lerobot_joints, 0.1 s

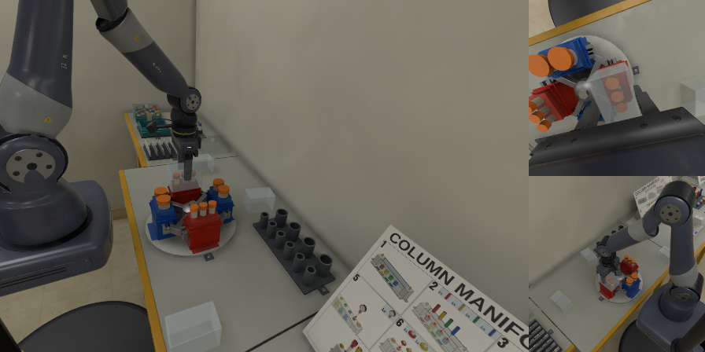R joints -18 26 110 0 44 18, 387 106 946, -1 0 -100, 0 100 0, 59. Torso joints 540. Base. Camera 195 -583 1363, 50 70 -50, 85 -50 15
{"j1.pos": -17.8, "j2.pos": 26.4, "j3.pos": 110.1, "j4.pos": 0.2, "j5.pos": 43.8, "j6.pos": 17.7, "grip.pos": 54, "t1.pos": 539.9, "forward.pos": 0.0, "left.pos": 0.0, "turn_left.pos": 0.0}

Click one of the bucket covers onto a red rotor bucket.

{"j1.pos": -17.7, "j2.pos": 27.1, "j3.pos": 110.4, "j4.pos": 0.4, "j5.pos": 42.7, "j6.pos": 17.3, "grip.pos": 46, "t1.pos": 539.9, "forward.pos": 0.0, "left.pos": 0.1, "turn_left.pos": 0.0}
